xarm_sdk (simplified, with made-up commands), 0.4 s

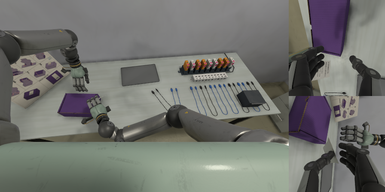R 432 300 193, 79 53 -31, 26 18 95, 13, tips 0 -16 145, 23 14 146, 0 15 147, -23 14 147. L 561 398 177, -27 0 -96, 96 -1 -28, 68, tips 0 43 145, 23 -42 147, 0 -42 147, -23 -42 147. Base. Head 0 60. Camera 123 2 802, 50 0 -87, 0 -100 0
right.set_servo_cartesian([432.2, 300.1, 192.8, 108.3, 0.2, 124.2])
right.set_gripper_position(86)
right.move_thumb(0.0, -15.9, 145.2)
right.move_index(23.0, 13.7, 146.2)
right.move_middle(0.0, 14.5, 146.5)
right.move_ring(-23.0, 14.0, 146.5)
left.set_servo_cartesian([561.1, 398.4, 177.4, -164.0, 0.0, 89.2])
left.set_gripper_position(456)
left.move_thumb(0.0, 43.5, 145.4)
left.move_index(23.0, -41.9, 146.8)
left.move_middle(0.0, -41.9, 146.7)
left.move_ring(-23.0, -41.9, 146.9)
base.move(0.0, 0.0, 0.0)
head.move(0.0, 60.1)

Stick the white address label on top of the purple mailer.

right.set_servo_cartesian([431.4, 300.4, 193.0, 108.2, 0.2, 124.2])
right.move_thumb(0.0, -15.8, 145.8)
right.move_index(23.0, 13.6, 146.1)
right.move_middle(0.0, 15.1, 146.4)
right.move_ring(-23.0, 14.1, 146.4)
left.set_servo_cartesian([560.4, 398.8, 177.7, -164.1, -0.1, 89.2])
left.set_gripper_position(461)
left.move_thumb(0.0, 43.9, 145.4)
left.move_index(23.0, -42.3, 146.8)
left.move_middle(0.0, -42.2, 146.7)
left.move_ring(-23.0, -41.8, 147.0)
base.move(1.9, 14.7, 0.0)
head.move(0.2, 59.9)
